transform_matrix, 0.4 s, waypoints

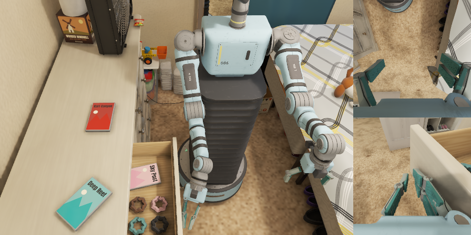R 654 -214 52, 78 -28 -56, -33 -95 2, 18. L 553 214 198, 0 0 -100, 0 100 0, 120. Camera 1007 -252 1087, -65 0 -76, 1 100 -1
right matrix: 0.533 -0.326 0.781 0.654 -0.163 -0.945 -0.284 -0.214 0.830 0.024 -0.557 0.052; gripper: 0.018
left matrix: -1.000 -0.001 -0.001 0.553 -0.001 1.000 -0.002 0.214 0.001 -0.002 -1.000 0.198; gripper: 0.120

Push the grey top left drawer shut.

right matrix: 0.530 -0.456 0.715 0.646 -0.204 -0.887 -0.415 -0.305 0.823 0.074 -0.563 0.063; gripper: 0.017
left matrix: -1.000 0.000 0.000 0.552 0.000 1.000 0.000 0.212 0.000 0.000 -1.000 0.199
